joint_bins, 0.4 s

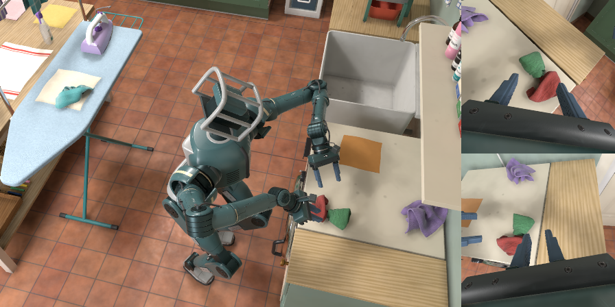R joints 141 35 -125 119 -93 34 53, 484 -45 1034, 59 45 -67, 60 -80 0, 26. L joints 92 63 -74 131 76 -65 38, 448 144 990, 58 -41 -70, -57 -82 0, 70. Torso joints 282. Base. Camera 666 -914 2458, -33 52 -79, 84 55 0

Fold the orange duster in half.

128 128 128 128 128 128 128 60 128 128 128 128 128 128 128 162 128 128 128 170
